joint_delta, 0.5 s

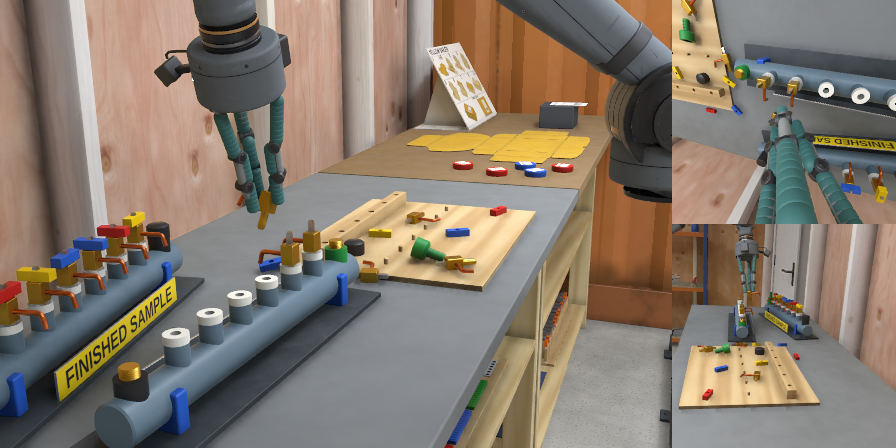R joints -36 19 41 65 -50 93 129, 636 116 183, 7 -36 -93, -70 65 -31, 21. Torso joints 732. Base. Camera 179 925 397, 39 -88 -27, -92 -40 -2

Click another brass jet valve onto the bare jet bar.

R505362667300306765353479 B500500500
